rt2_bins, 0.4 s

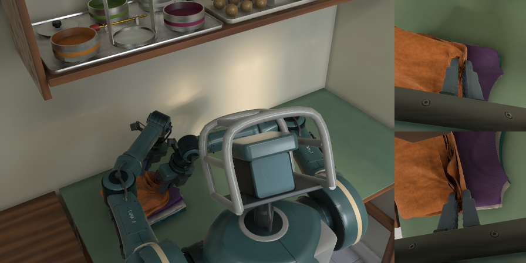R 499 42 107, 32 33 -89, 20 -94 -27, 9. L 614 69 107, 16 31 -94, 19 -94 -28, 8. Base. Camera -467 377 1075, 73 -35 -59, -46 -89 -4

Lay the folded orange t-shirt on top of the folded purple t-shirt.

0 129 126 124 128 128 126 237 128 125 125 128 127 128 240 128 128 128
